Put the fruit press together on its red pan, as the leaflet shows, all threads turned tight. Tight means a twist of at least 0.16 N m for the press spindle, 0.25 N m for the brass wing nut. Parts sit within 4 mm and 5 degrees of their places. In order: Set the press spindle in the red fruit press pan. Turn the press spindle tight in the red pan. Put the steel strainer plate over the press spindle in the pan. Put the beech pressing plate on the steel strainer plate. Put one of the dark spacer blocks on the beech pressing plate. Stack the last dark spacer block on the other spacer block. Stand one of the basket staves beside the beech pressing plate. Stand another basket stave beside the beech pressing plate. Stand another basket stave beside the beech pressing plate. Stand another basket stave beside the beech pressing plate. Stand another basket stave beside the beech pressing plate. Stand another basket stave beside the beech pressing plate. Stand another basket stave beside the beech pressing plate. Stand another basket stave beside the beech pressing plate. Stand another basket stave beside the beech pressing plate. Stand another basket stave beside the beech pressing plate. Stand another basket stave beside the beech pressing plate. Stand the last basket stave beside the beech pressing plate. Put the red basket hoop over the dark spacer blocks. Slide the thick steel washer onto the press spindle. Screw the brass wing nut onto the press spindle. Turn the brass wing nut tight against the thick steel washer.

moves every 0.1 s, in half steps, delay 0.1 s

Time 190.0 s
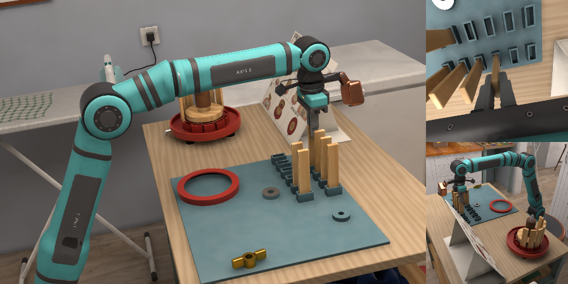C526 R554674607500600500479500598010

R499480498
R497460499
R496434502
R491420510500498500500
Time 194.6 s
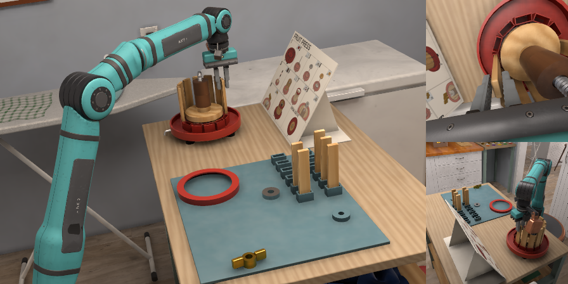C526 R492668705500600500402500481015

R497486499
R497470499
R499446498
R500428496
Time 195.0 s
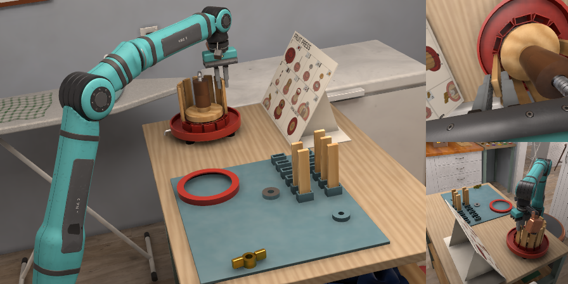C526 R492667705500600500402500481015

R508424483500504500500
R518436462500510500500
R536456432500524500500
R553478399500540500500
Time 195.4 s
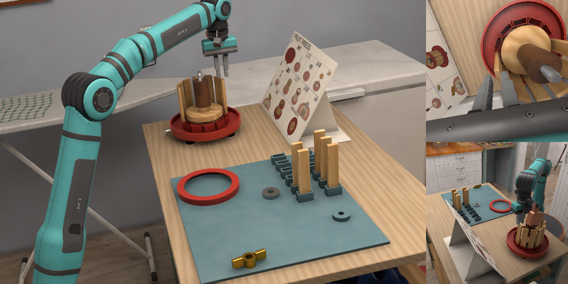C526 R493658704500600500402500481015

R568494378500552500503
R577504363500558500500
R579506358500560500500
R580508355500560500500
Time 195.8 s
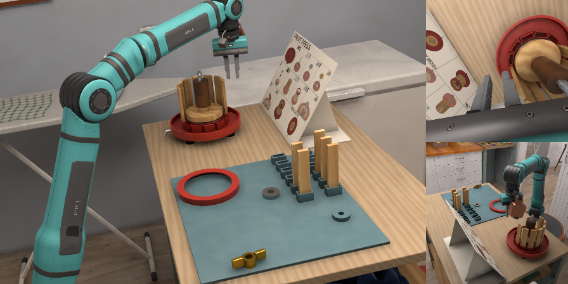C526 R502655689500600500400500503018

R580508355499558498503
R580508355499558498500
R582508354497558499500
R582508354497558499500
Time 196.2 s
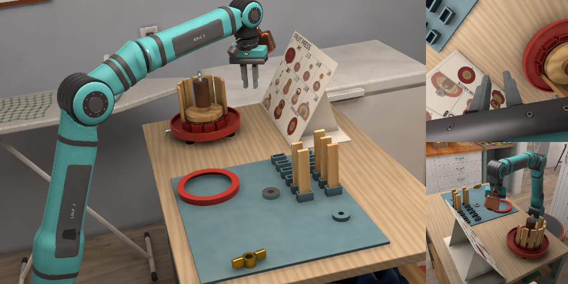C526 R516656664500600501408499539021

R582508354497558499500
R580508355499558498500
R580508355499558498503
R582508354500556500500
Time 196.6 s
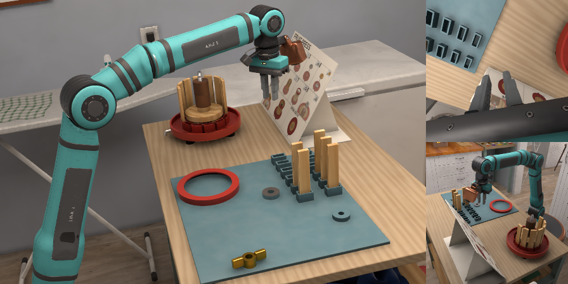C526 R530658641500600500425500566021

R582508354500556500500
R582510354500556500500
R578510361497554499500
R573510369497552499500
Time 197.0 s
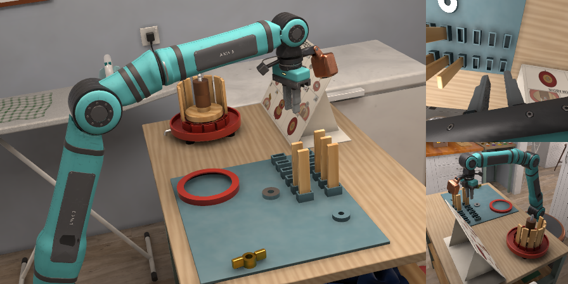C526 R543660618499600501450499586024

R560508392497546499503
R547508417499536498500
R529504446499524498500
hold
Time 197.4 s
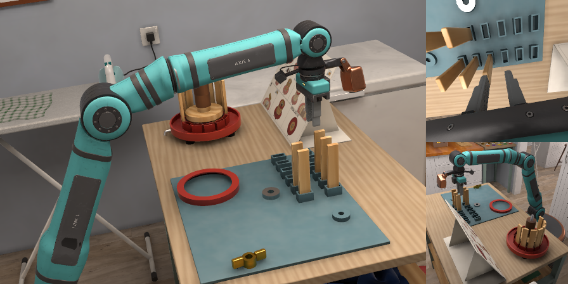C526 R554662599500600500475500597027

hold
hold
R499498498
hold
hold
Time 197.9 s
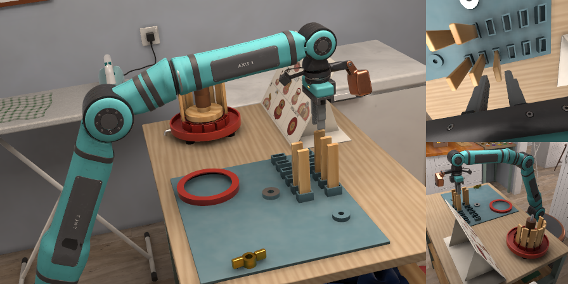C526 R556662596500600500480500598027

hold
R497510499
R498524501500500500497
R498542501
R500552500
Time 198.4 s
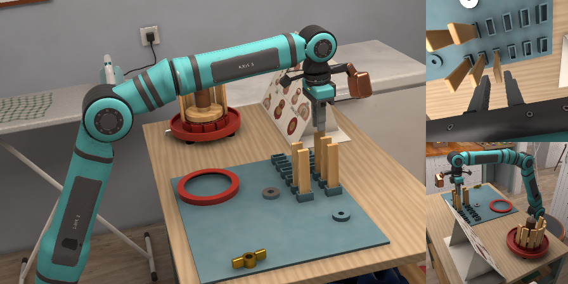C526 R556665596500600500480500598024

R500550500
R499542498
R497526499
R497512499500500500476
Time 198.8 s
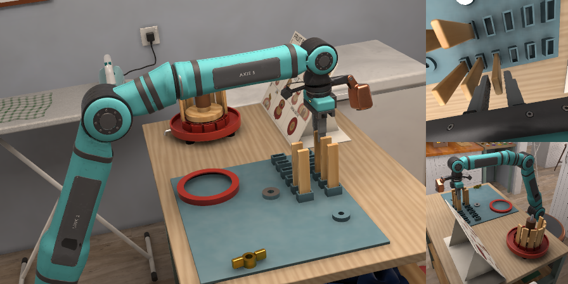C526 R556673596500600500480500598024

hold
hold
hold
R497496499
R497480499
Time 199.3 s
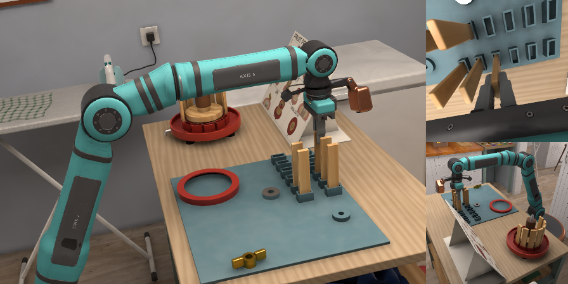C526 R556674596500600500480500598010

R497462499
R496436502
R492424506
R474428522500506500500
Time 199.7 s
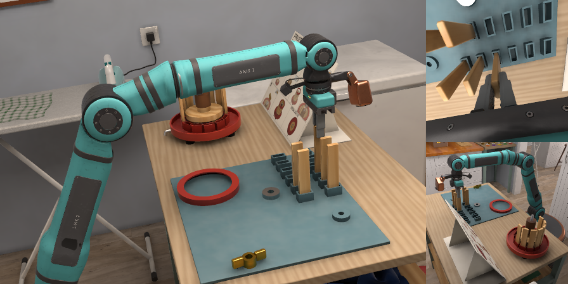C526 R556668596500600500480500598010

R452444540500512500500
R422464568500522500500
R400478588500530500500
R385490603500536500500
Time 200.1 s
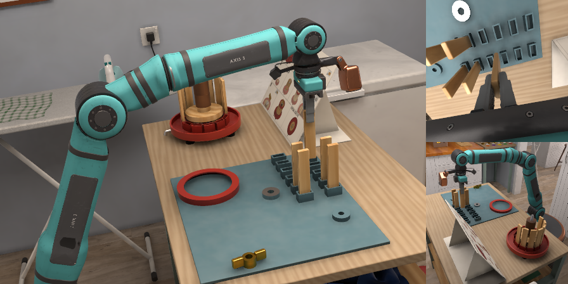C526 R548660603500600500487500599010

R379494608500538500500
R377496609502538499500
R377494609502538499500
R377494609502538499500
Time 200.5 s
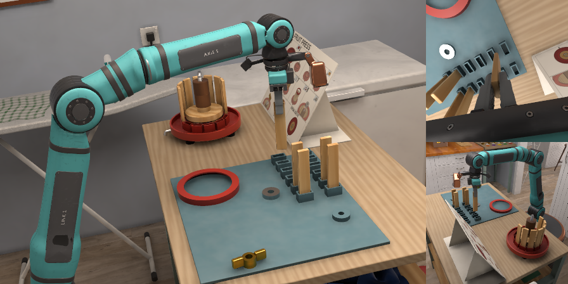C526 R529659621500600499508501600010

R377494609501538502500
R377496609501538502500
R377496609501538502500
R377494609500538500500
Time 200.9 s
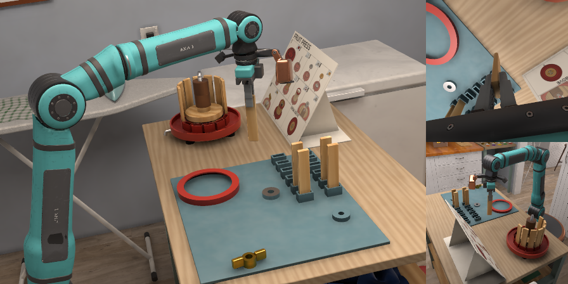C526 R510659638500600499529501596010

R377494609500538500500
R377494609501538502500
R377494609503536501500
R377494609503536501500
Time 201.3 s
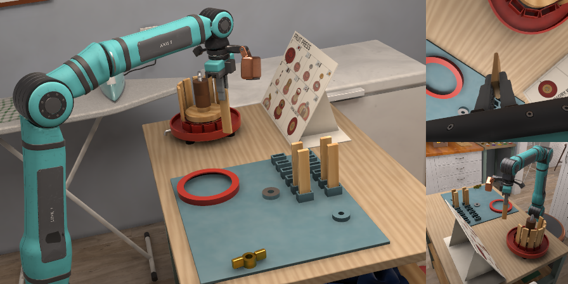C526 R490658656500600499549501587010

R377494609503536501500
R380494605501536502500
R386496601501536502500
R405498588501530502500
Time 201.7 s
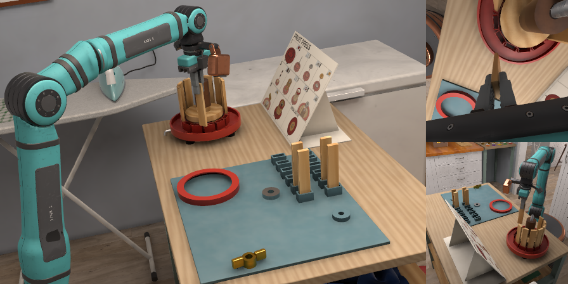C526 R471658674500600500566500576010

R429502574500522500500
R457506557500514500500
R478510546
R491508530
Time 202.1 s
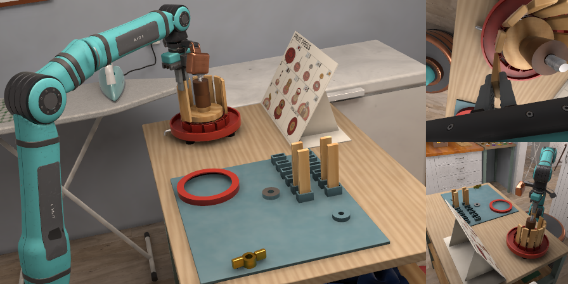C526 R460659686500600499575500567010

hold
hold
hold
hold
hold
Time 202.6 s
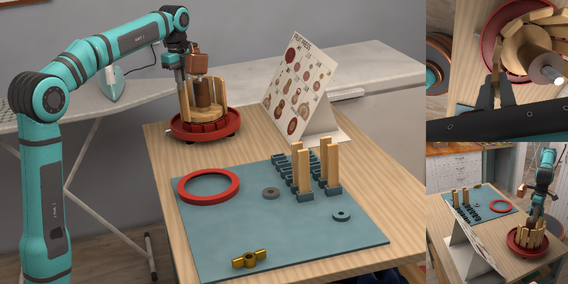C526 R460660689500600499575500566010

R497502499
R497508497
R497514497
R498516496
R499522498
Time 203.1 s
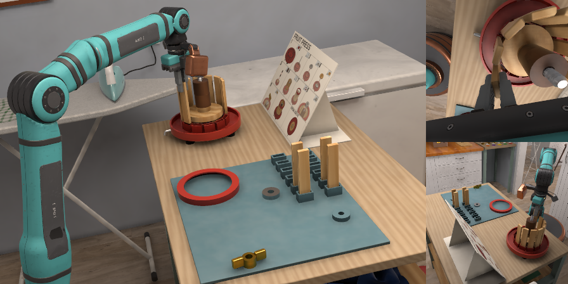C526 R459661689500600499575500566010

R499528498
R498532496500498500500
R497528497
R497518497
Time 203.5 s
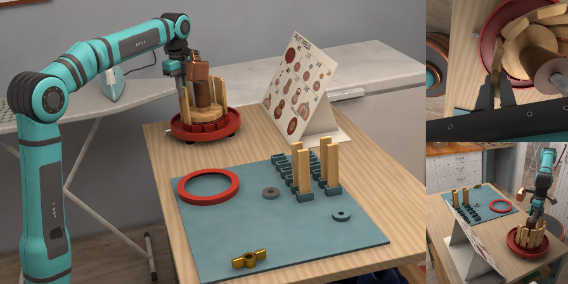C526 R460666689500600499575500567010

hold
R499502498
R499498498
hold
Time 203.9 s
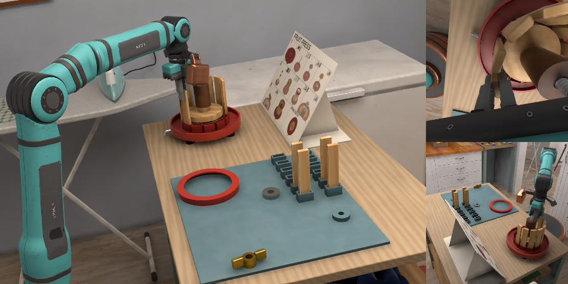C526 R459668689500600500574500567010

hold
R497496497500500500510
R497496497500500500505
hold
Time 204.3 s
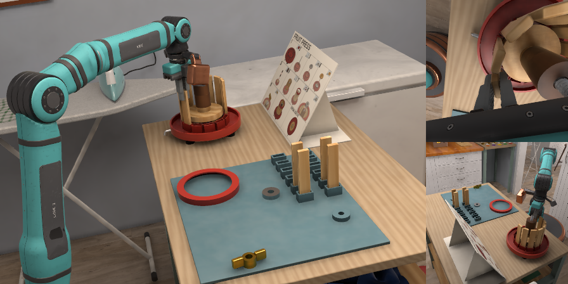C526 R459668689500600499574500567020

hold
R499488498
R499470498
R501444497
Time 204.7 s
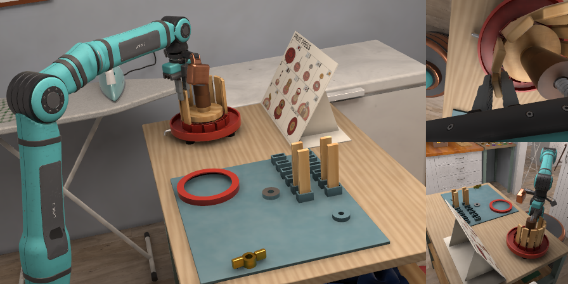C526 R459668689500600499574501567015

R502422495
R511420480502498499500
R527434456502492499500
R549458425500482500503
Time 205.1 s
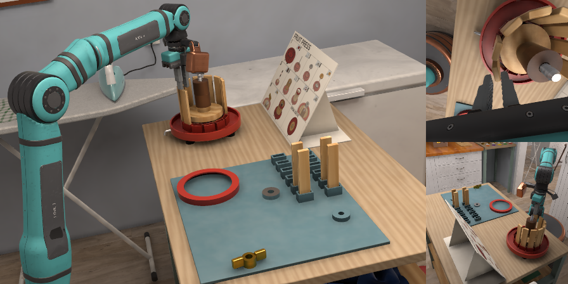C526 R460657688500600500574500567015

R574482397500472500500
R589498377500464500500
R597506365500460500500
R599508360500460500500
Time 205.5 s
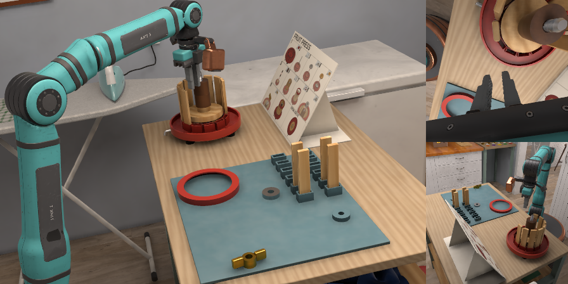C526 R472654672500600500563500578018

R598508358499460498500
R600508357499462498503
R600508357499462498500
R600508357499462498500
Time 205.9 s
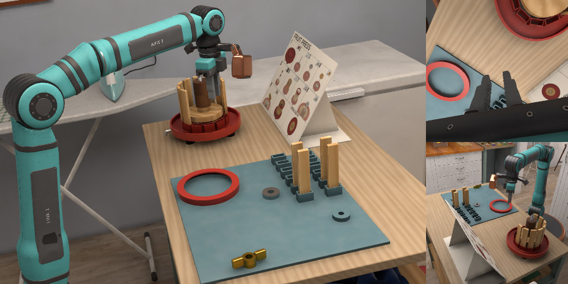C526 R488656650500600500544500590021

R601508359499462498500
R601508359499462498500
R603510358499462498500
R602510357499460498503
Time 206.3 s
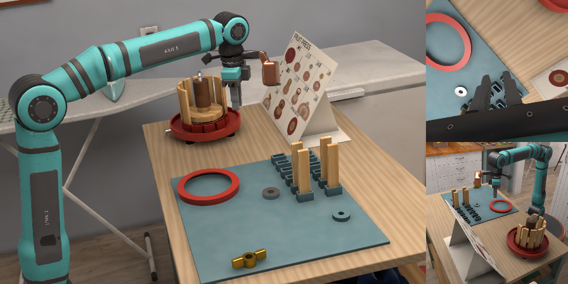C526 R505657628500600500525500597021

R600510357499460498500
R600508357499460498505
R601508359500460500500
R598510363500462500506
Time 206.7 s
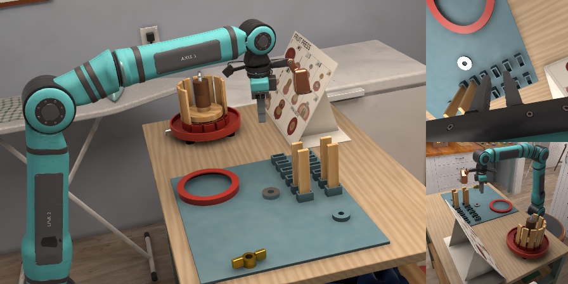C526 R521659605500600501503499600021

R592510369499462498500
R577510389499468498500
R558510417497478499500
R536510448
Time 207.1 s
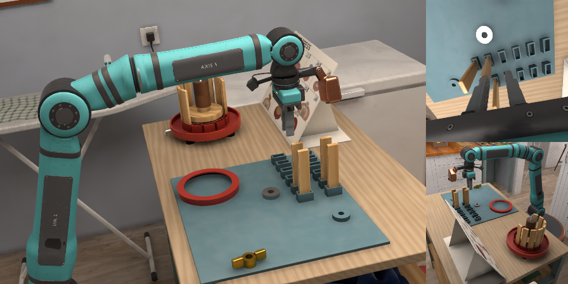C526 R535661586500600501482499598027

hold
R505502491499498498500
hold
hold
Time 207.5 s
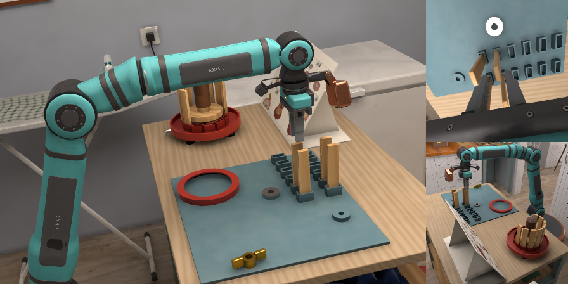C526 R539662581500600500479500598027

hold
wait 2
R497510499
R497524499500500500497
R497542499
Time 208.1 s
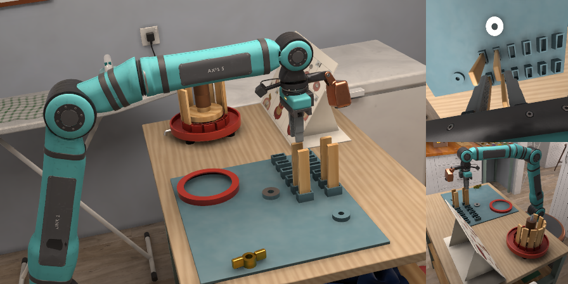C526 R539663581500600500479500598027

R498552501
R498552501
R498542501
R496526502
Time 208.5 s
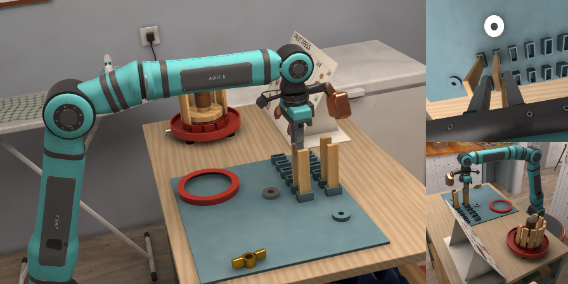C526 R539671581500600500479500598024

R497512499500500500476
hold
hold
hold
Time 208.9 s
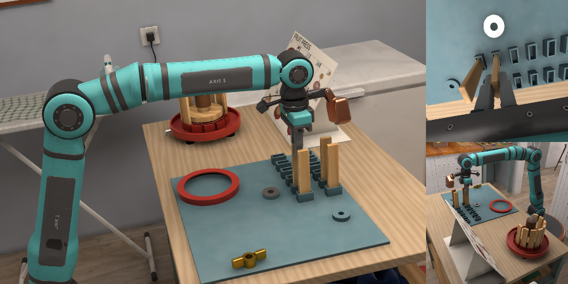C526 R539674581500600500479500598010

R498496501
R498480501
R498460501
R496436502
R494424507
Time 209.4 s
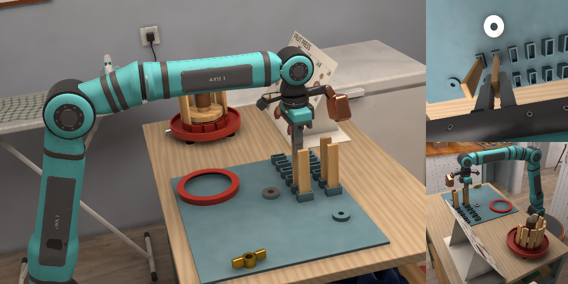C526 R539671581500600500479500598010

R485430530500494500500
R474444561500486500500
R457466599500474500500
R446480627500464500500
